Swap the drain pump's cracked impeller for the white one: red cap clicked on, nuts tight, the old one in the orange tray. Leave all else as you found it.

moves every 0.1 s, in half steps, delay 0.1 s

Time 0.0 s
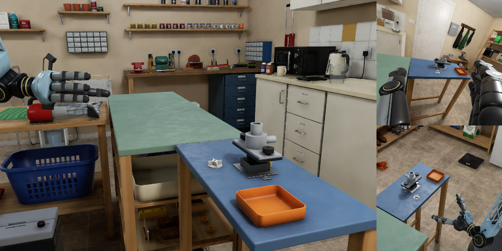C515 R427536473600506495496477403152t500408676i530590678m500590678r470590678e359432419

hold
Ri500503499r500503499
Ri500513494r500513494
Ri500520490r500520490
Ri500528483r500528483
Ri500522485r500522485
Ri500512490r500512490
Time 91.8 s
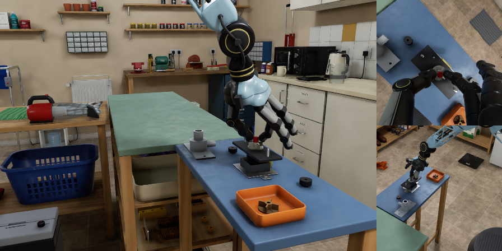C515 R542565450526593526586491450014t500483674i530595676m500519678r470595676e448420400

R498484501t500486501i500517491m500512500r500520489
R494472505500502500500t500486501i500516490m500512500r500517490
R477472522502512499500t500486501i500515489m500511500r500515490
R459480545503524500500t500489501i500512490m500509500r500510492
R444492562501532502500i500509493r500507494e424510551
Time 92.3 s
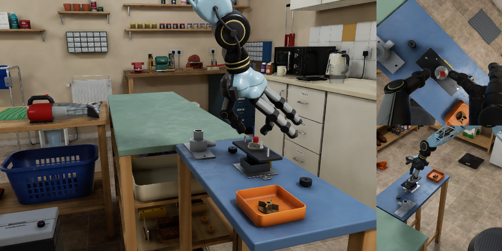C515 R538560453527593526583491445046t500465675i530618663m500534678r470620661e443418400

R439500565501534502500i500505496e427514549
R440504564503536500500r500505496e430518544
R439508565503536500500r500505496e432522546
R437510566503536500500t500499500e430528547
R437512569503536500500r500503497e425536550
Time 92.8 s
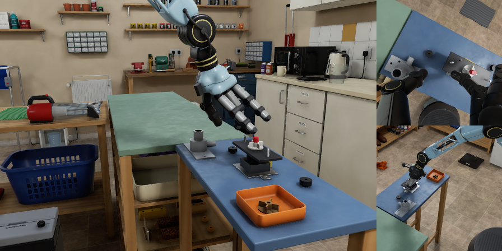C515 R521561472533593518558494419055t500460676i530625657m500538678r470623658e421423415

R436516568503536500500
R437516569503536500500
R444516562503532500500
R454516549501526502500
R471514531500518500500
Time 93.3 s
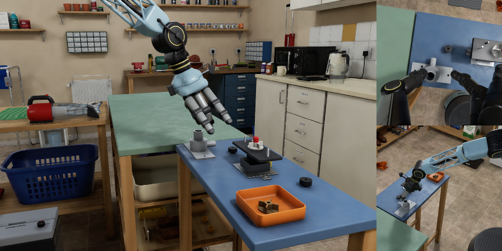C515 R507564487536593510533497406055t500460676i530625657m500538678r470625657e403435427

R483510517502510499500
R493504508
hold
hold
hold
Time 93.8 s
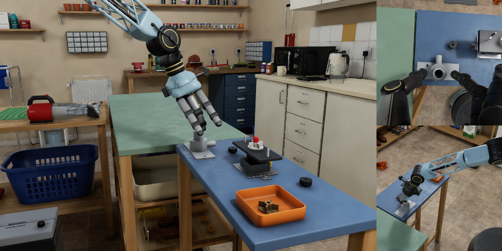C515 R504566491537593508527497404055t500460676i530625657m500538678r470625657e397440431

R499516498498502501500t500502500m500499500
R496530498498504501500t500506500m500495500
R497534500t500509500m500492500
R499526498t500511500m500489500
R500518497t500512500m500489500
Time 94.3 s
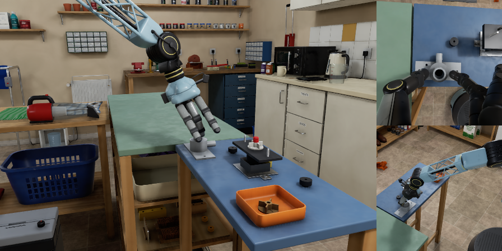C515 R503572490537593506525497403041t500467676i530625657m500531678r470625657e398444433

R500514500t500510500m500489500
Rt500507498i500498502m500491497r500498502
Rt500514494i500495504m500478491r500493506
Rt500524489i500493506m500464482
Rt500526489i500493506m500462481r500492506
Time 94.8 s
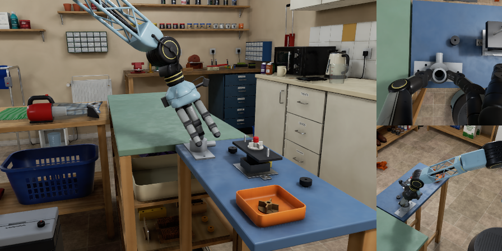C515 R503574491537593506525497403026t500474675i530621660m500524677r470621660e398445433

Rt500526489i500492506m500461481r500492506
Ri500492506r500492506
Ri500492506r500492505
Ri500492505r500492505
Rr500492505
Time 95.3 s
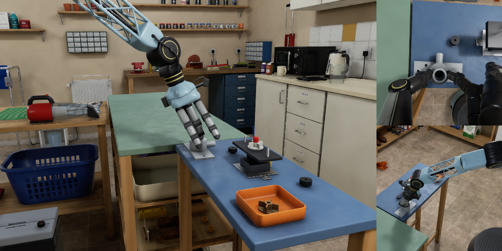C515 R503574491537593506525497403025t500475675i530611668m500524677r470609669e398445433

R500500500502502499500i500497502r500492505
R502490499i500496502r500492505
R502472496500500500500
R510446487
R522426476i500497502r500499500
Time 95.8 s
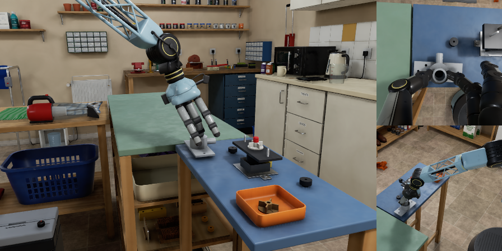C515 R504569490537593507524497403025t500475675i530602673m500524677r470598675e397442432

R539416459i500496502
R556420441
R569430429498498501500i500499500r500498501
R575444423i500499500r500497501
R578456417
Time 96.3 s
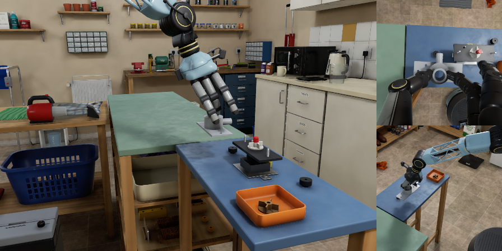C515 R517551476537593507525497403025t500475675i530598675m500524677r470597675e403429423

R579466415500500500500i500497501
R578480417
R575494423
R561512435
R543526453500498500500
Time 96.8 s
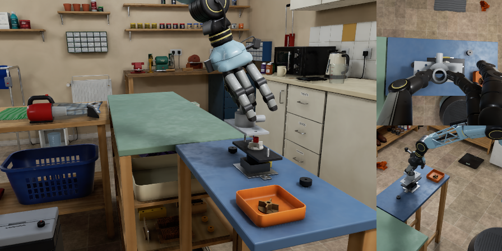C515 R537545454536593507526497403025t500475675i530595676m500524677r470595676e419421414

R524530472
R512524489
R502516496
hold
hold
